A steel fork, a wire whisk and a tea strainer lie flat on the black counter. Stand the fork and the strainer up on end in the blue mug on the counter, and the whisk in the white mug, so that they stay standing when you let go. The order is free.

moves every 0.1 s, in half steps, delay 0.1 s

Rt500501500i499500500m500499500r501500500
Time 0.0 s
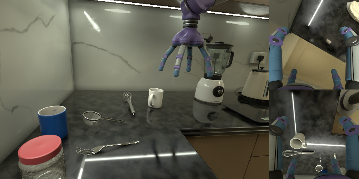C515 R556518409500600500446500416195t500390679i609500679m500609679r391500679 L476518214500600500507500600195t500610679i610500679m500390679r390500679

R498502501499502502500t500512500i488500500m500488500r512500500
R495504503499506504500
R493510504500514508500t500510500i489500500m500489500r511500500
R486516507498522514500t500506499i490500499m500490499r510500499
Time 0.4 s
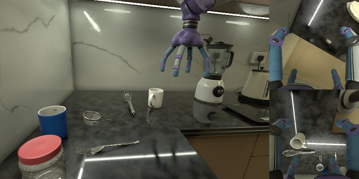C515 R555519409498600500443499418177t500401679i598500679m500598679r402500679 L476518214500600500507500600195t500610679i610500679m500390679r390500679

R475522508497532520500t500505500i489500500m500489500r511500500
R465526507496538522500t500505500i489500500m500489500r511500500
R467522506497534520500t500507500i488500500m500488500r512500500
R476514504499524512500t500508500i489500500m500489500r511500500
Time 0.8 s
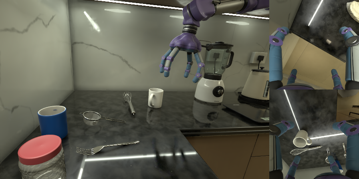C515 R549524411484599500426488433159t500408679i586500679m500586679r414500679 L476518214500600500507500600195t500610679i610500679m500390679r390500679

R481512501498516508500t500509500i489500500m500489500r511500500
R479508501500512506500t500509500i488500500m500488500r512500500
R481506501500512506500t500509500i488500500m500488500r512500500
R483508502498514508500t500509500i488500500m500488500r512500500
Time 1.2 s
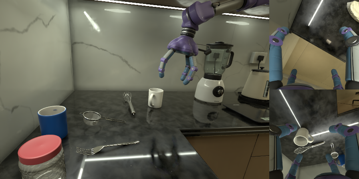C515 R544526411478598501420483443134t500419679i572500679m500572679r428500679 L476519214500600500507500600195t500610679i610500679m500390679r390500679

R483508502498514508500t500509500i488500500m500488500r512500500
R476510504498518506500t500509500i488500500m500488500r512500500
R467514508498524506500t500511500i488500500m500488500r512500500
R459518505498530508500t500512500i488500500m500488500r512500500
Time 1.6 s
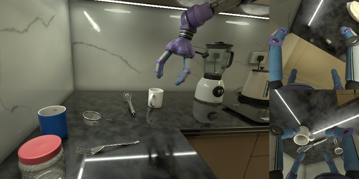C515 R540528412474597503414478454109t500430679i559500679m500559679r441500679 L476518215500600500507500600195t500610679i610500679m500390679r390500679

R455520506498532506500t500512500i487500500m500487500r513500500
R452522510499534504500t500512500i488500500m500488500r512500500
R446524508498536501500t500512500i494500500m500494500r506500500
R442526507498540499500t500512500i496500500m500496500r504500500
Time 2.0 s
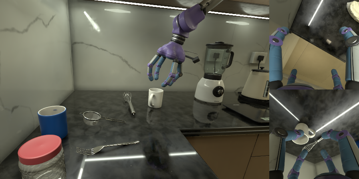C515 R530533414472596508406475477080t500445679i544500679m500544679r456500679 L476519214500600500507500600195t500610679i610500679m500390679r390500679

R437530504497542495500t500505500
R430532500496544493500t500506498i487500496m500487496r513500496
R424536496496550493500t500505500i499500500m500499500r501500500
R422540491494552490500t500509498i489500496m500489496r511500496
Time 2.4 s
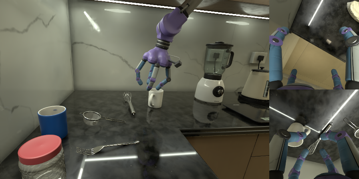C515 R516540415480597514403478509063t500455678i537500678m500537678r462500678 L476518214500600500507500600195t500610679i610500679m500390679r390500679

R425542488494550490500t500502501i506500502m500506502r494500502
R430540491500548485500
R437536487509542475500t500498501i507500502m500507502r493500502
R434534482513540466500
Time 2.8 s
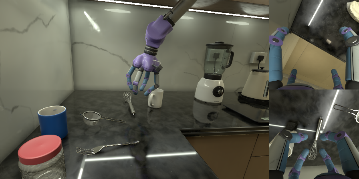C515 R505546414478597509411476539062t500458679i540500679m500540679r460500679 L476518215500600500507500600195t500610679i610500679m500390679r390500679

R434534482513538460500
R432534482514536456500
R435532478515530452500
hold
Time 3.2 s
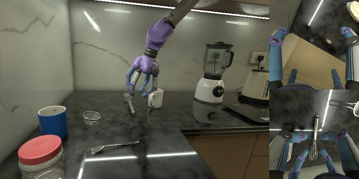C515 R504548415474596509416473547064t500458679i542500679m500542679r458500679 L476518214500600500507500600195t500610679i610500679m500390679r390500679

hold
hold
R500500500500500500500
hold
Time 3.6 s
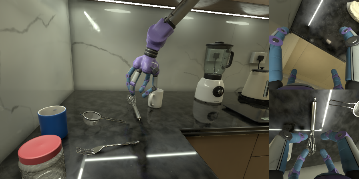C515 R504548415474596509416473547064t500458679i542500679m500542679r458500679 L476518214500600500507500600195t500610679i610500679m500390679r390500679

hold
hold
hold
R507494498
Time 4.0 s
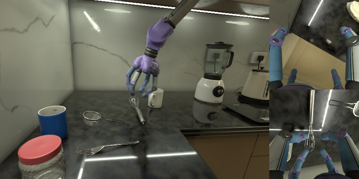C515 R504548415474596509416473547064t500458679i542500679m500542679r458500679 L476518214500600500507500600195t500610679i610500679m500390679r390500679

R514484493498500501500
R522470487496500501500
R529458483494498500500
R540446474491498502500
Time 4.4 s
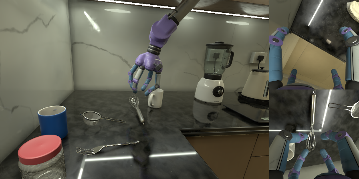C515 R507543413473596507416473548064t500458679i542500679m500542679r458500679 L476518214500600500507500600195t500610679i610500679m500390679r390500679

R549438464489496503500
R553432456488496505500
R556432453488496505500
R557434451488496505500
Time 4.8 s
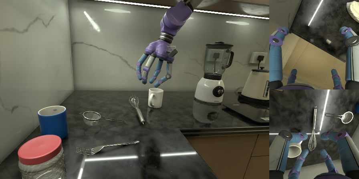C515 R518530405470595499416474548064t500458679i542500679m500542679r458500679 L476519214500600500507500600195t500610679i610500679m500390679r390500679

R557436451490496506500
R553438450490496506500
R549440449490496506500
R540446451492496506500
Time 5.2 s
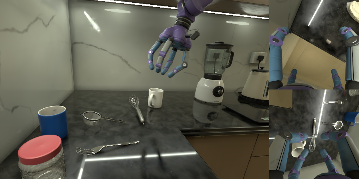C515 R529516394465593492416473547064t500458679i542500679m500542679r458500679 L476518214500600500507500600195t500610679i610500679m500390679r390500679

R533450453494498507500
R523458461496498505500
R515468469499498504500
R508480479499498502500
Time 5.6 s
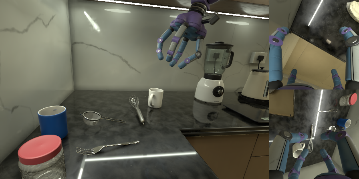C515 R535506384461591489417470546064t500458679i542500679m500542679r458500679 L476518214500600500507500600195t500610679i610500679m500390679r390500679

R506486487
hold
R501498498499500502500
hold
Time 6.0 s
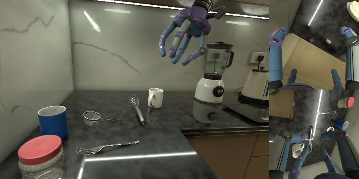C515 R536503382460591489417469545064t500458679i542500679m500542679r458500679 L476518214500600500507500600195t500610679i610500679m500390679r390500679

hold
hold
R499500502
R498500506
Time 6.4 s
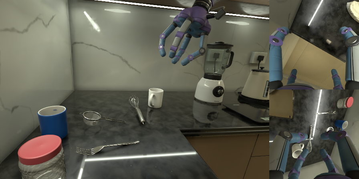C515 R536503382459591488417468546064t500458679i542500679m500542679r458500679 L476518214500600500507500600195t500610679i610500679m500390679r390500679

R496498507
R494498513502502501500
R495498519501502502500
R492498523501502502500
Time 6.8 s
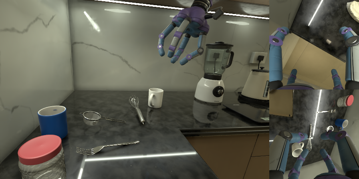C515 R535503384459591489417468546064t500458679i542500679m500542679r458500679 L476518214500600500507500600195t500610679i610500679m500390679r390500679

R491496526503504503500
R490496530505504504500
R488498536503506503500
R487500540503506503500
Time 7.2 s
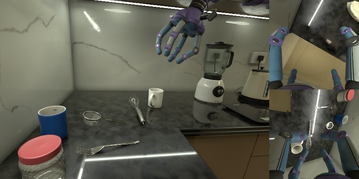C515 R533502390456590492419465547064t500458679i542500679m500542679r458500679 L476518214500600500507500600195t500610679i610500679m500390679r390500679

R487498540505506504500
R488500544503506503500
R487504548503508503500
R487506548505508504500
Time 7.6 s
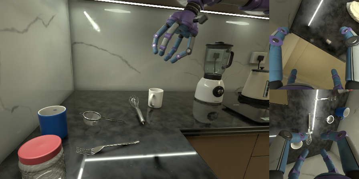C515 R530502400454589496422462550064t500458679i542500679m500542679r458500679 L476518215500600500507500600195t500610679i610500679m500390679r390500679

R488510551506508502500
R489512549504510501500
R487514546504510499500
R488518544504510499500
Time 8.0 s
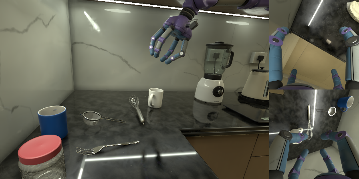C515 R527504411453588502426460554064t500458679i542500679m500542679r458500679 L476518215500600500507500600195t500610679i610500679m500390679r390500679

R488522542504510499500
R491528541503510497500
R491530535504508495500
R490534530502508494500
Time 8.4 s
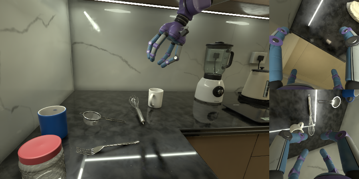C515 R525510420456589507429460558064t500458679i542500679m500542679r458500679 L476518214500600500507500600195t500610679i610500679m500390679r390500679

R489536524502508494500
R489540518502508492500
R487542511501508490500
R486542505501506490500
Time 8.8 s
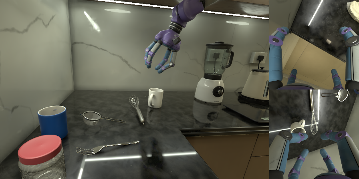C515 R523518424461591511431463562064t500458679i542500679m500542679r458500679 L476518214500600500507500600195t500610679i610500679m500390679r390500679

R486542496501506490500
R486542490501504490500
R483540485501502488500
R483538479499502487500
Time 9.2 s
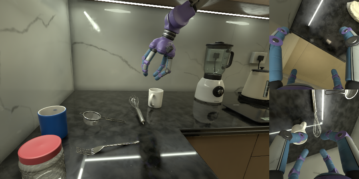C515 R520527424468594512430468564064t500458679i542500679m500542679r458500679 L476518214500600500507500600195t500610679i610500679m500390679r390500679

R483536472499500487500
R482534468501498488500
R483530464501498488500
R483528462499498487500
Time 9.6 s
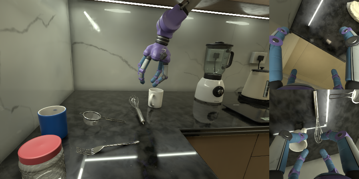C515 R516535417478597512427475564064t500458679i542500679m500542679r458500679 L476518214500600500507500600195t500610679i610500679m500390679r390500679

R482524460499496487500
R482520458501494488500
R482516458501494490500
R484512460501496488500
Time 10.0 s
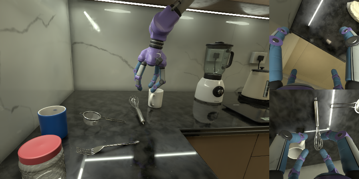C515 R513540409485598511423481562064t500458679i542500679m500542679r458500679 L476519214500600500507500600195t500610679i610500679m500390679r390500679

R482512460506496485500
R475512448508496479500
R470514434508494477500
R467516423509492474500
R462516411510490472500
R458518402510488470500
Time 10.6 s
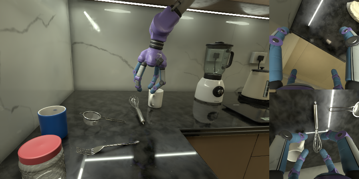C515 R513540407484598509423482561064t500458679i542500679m500542679r458500679 L476518214500600500507500600195t500610679i610500679m500390679r390500679

R456518395513488468500
R455518390513486466500
R454518388
R454518386
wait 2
R472510426508490477500
R492500467505494489500
R510490501504496501500
R525478515505496504500
R534470520504494507500
R536470512504492509500
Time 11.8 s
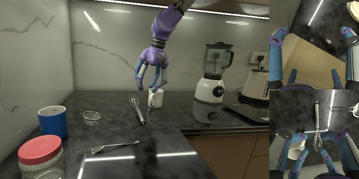C515 R515538408482598511422479559064t500458679i542500679m500542679r458500679 L476519214500600500507500600195t500610679i610500679m500390679r390500679

R534470505504490509500
R534470499504490509500
R534470497504488509500
R536470495504488509500
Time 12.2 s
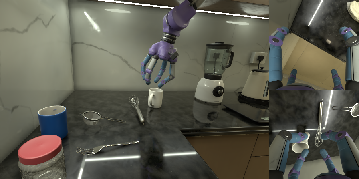C515 R522532410474596512420472553064t500458679i542500679m500542679r458500679 L476518214500600500507500600195t500610679i610500679m500390679r390500679

R536472495504488509500
R535476495504488509500
R533478494504488509500
R528480497506490510500
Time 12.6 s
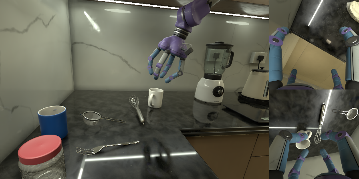C515 R530525409466593512418465544064t500458679i542500679m500542679r458500679 L476518214500600500507500600195t500610679i610500679m500390679r390500679

R520482495509490511500
R510484492512492509500
R503484488510492509500
R499488489509494506500
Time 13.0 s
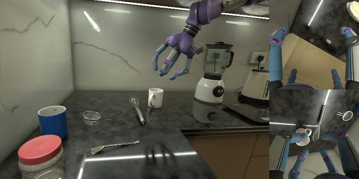C515 R534521408458590514418456535064t500458679i542500679m500542679r458500679 L476518214500600500507500600195t500610679i610500679m500390679r390500679

R498494491507498506500
R500512484497502503500
R505536468485504502500
R508550463479504502500
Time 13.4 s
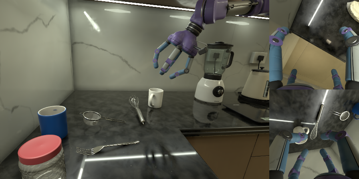C515 R533520405454587516419451532064t500458679i542500679m500542679r458500679 L476519214500600500507500600195t500610679i610500679m500390679r390500679

R509548461477504502500
R510546461475506501500
R512544462477506500500
R512542462477508500500
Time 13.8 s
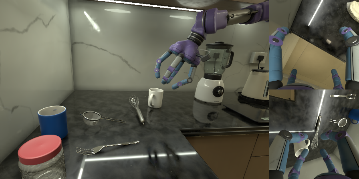C515 R535530396453588503421457543064t500458679i542500679m500542679r458500679 L476518215500600500507500600195t500610679i610500679m500390679r390500679

R512540464477508502500
R515544461475510501500
R517548453470510502500
R516546448468512502500
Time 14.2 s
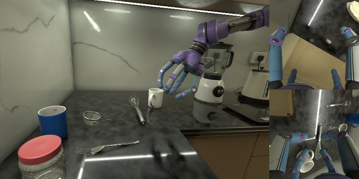C515 R538539388453588491424465555064t500458679i542500679m500542679r458500679 L476518214500600500507500600195t500610679i610500679m500390679r390500679

R514544448470512502500
R515542446470512502500
R514540448470512502500
R508526463479508501500
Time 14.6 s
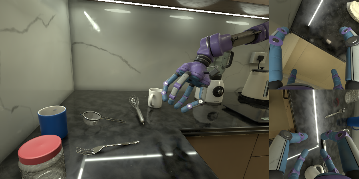C515 R541549376450583476430477568064t500458679i542500679m500542679r458500679 L476518214500600500507500600195t500610679i610500679m500390679r390500679

hold
R501500498
R500500500500500500500
R500500500
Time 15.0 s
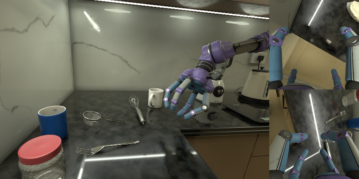C515 R542552371448580471433483572064t500458679i542500679m500542679r458500679 L476518214500600500507500600195t500610679i610500679m500390679r390500679

hold
R499498504
R495496505503500497500
R489494509505500495500
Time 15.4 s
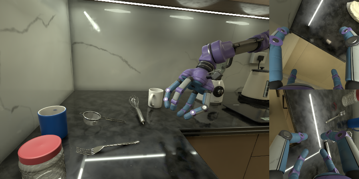C515 R542552371448580471433484573064t500458679i542500679m500542679r458500679 L476518214500600500507500600195t500610679i610500679m500390679r390500679

R482492514508500492500
R474488520513498489500
R465486522516498488500
R460486524519498484500
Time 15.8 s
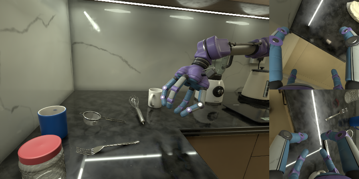C515 R539550374453585475432483571064t500458679i542500679m500542679r458500679 L476518214500600500507500600195t500610679i610500679m500390679r390500679

R458486526519498482500
R453488529521498483500
R444496537526498482500
R437500541529498479500
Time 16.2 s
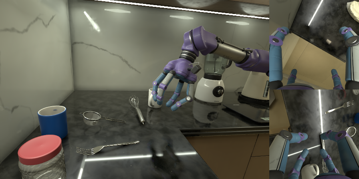C515 R530548381464592486428482567064t500458679i542500679m500542679r458500679 L476518214500600500507500600195t500610679i610500679m500390679r390500679

R429506541532498475500
R425510538535496472500
R433512525533494472500
R445510512528494472500
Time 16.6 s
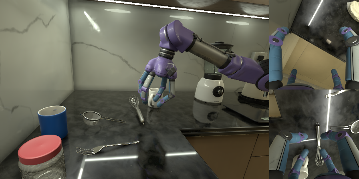C515 R515549391483598507422482560064t500458679i542500679m500542679r458500679 L476518214500600500507500600195t500610679i610500679m500390679r390500679

R463508507522494479500
R476506504516496488500
R489506503510498494500
hold
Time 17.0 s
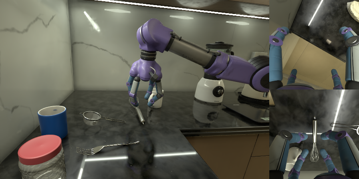C515 R509551393496598518418486555064t500458679i542500679m500542679r458500679 L476519214500600500507500600195t500610679i610500679m500390679r390500679

R498500499
hold
hold
R499506502
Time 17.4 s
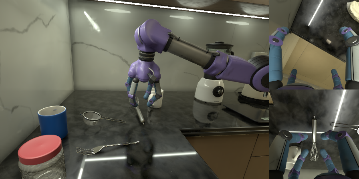C515 R508551393496598520417485555064t500458679i542500679m500542679r458500679 L476518214500600500507500600195t500610679i610500679m500390679r390500679

R499516504
R498530506
R500544506
R500552508
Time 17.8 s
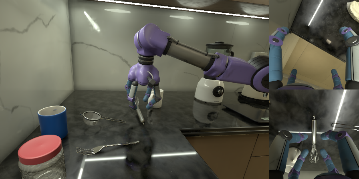C515 R508556394496598520418486555064t500458679i542500679m500542679r458500679 L476518214500600500507500600195t500610679i610500679m500390679r390500679

R500556508
R498548508
R498536506
R499520504
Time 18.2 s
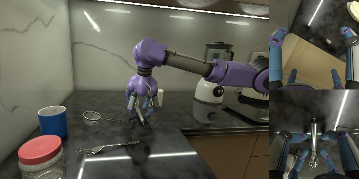C515 R507566395497598520418486555064t500458679i542500679m500542679r458500679 L476518214500600500507500600195t500610679i610500679m500390679r390500679

R499510502
hold
R500504500500502500500
hold
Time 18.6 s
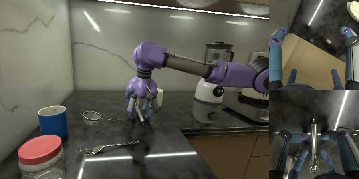C515 R507568396497598520417486555064t500458679i542500679m500542679r458500679 L476518214500600500507500600195t500610679i610500679m500390679r390500679

Rt500503500i497500500m500496500r504500500
Rt500504500i496500500m500495500r505500500
Rt500504500i496500500m500495500r505500500
Rt500504500i496500500m500495500r505500500
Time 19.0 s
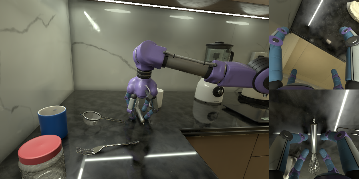C515 R507568396497598520418486555058t500461678i539500679m500538679r462500679 L476518214500600500507500600195t500610679i610500679m500390679r390500679

Rt500504500i496500500m500495500r505500500
Rt500504500i496500500m500495500r505500500
Rt500504500i496500500m500495500r505500500
Rt500504501i496500501m500495500r505500500
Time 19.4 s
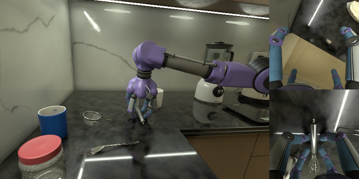C515 R507568396497598520418486555047t500466678i535500679m500533679r467500679 L476518214500600500507500600195t500610679i610500679m500390679r390500679

Rt500504501i496500501m500495500r505500500
Rt500504500i495500500m500495500r505500500
Rt500505500i494500500m500495500r505500500
Rt500505500i494500500m500494500r506500500
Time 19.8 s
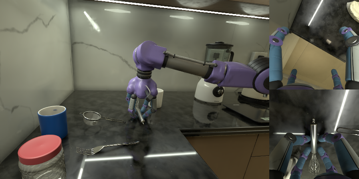C515 R507568396497598520418486555037t500471679i530500679m500527679r473500679 L476518214500600500507500600195t500610679i610500679m500390679r390500679

Rt500505500i495500500m500494500r506500500
Rt500499499i494500499m500500499r501500499
Rt500506497i491500495m499490495r509500495
Rt500513493i482500490m499481489r518501489
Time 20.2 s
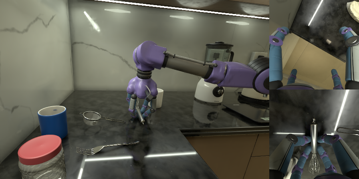C515 R507568396497598520418486555033t500473679i525500680m501525680r475499680 L476518214500600500507500600195t500610679i610500679m500390679r390500679

Rt500519490i475499485m499473484r527501484
Ri477497487m498476486r524503486
Rt500515492i478494488m495478488r521505489
Ri480492488m493480488r518508489
